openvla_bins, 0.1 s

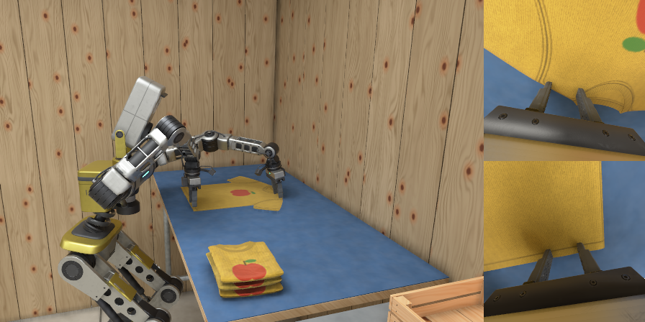R -210 176 1692, -1 97 25, 31 24 -92, 48. L 166 148 1810, 18 93 31, -31 -24 92, 48. Base. Camera 611, 1 -97 -25

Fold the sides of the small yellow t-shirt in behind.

128 129 128 128 128 128 104 128 129 128 129 129 126 104 128 128 128
